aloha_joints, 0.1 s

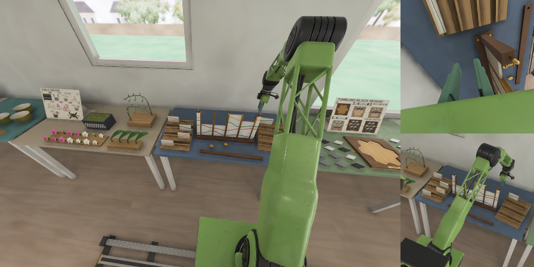R joints 10 45 86 1 50 -95, 944 -156 996, 0 1 -100, -100 9 0, 28. Torso joints 663. Base. Camera 21 204 1588, 71 8 -70, 11 -99 0
[0.176, 0.781, 1.495, 0.009, 0.871, -1.662, 0.27, 0.663, 0.000, 0.000, 0.000]

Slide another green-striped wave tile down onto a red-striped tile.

[0.218, 0.835, 1.423, -0.002, 0.886, -1.671, 0.27, 0.663, 0.000, 0.000, 0.000]
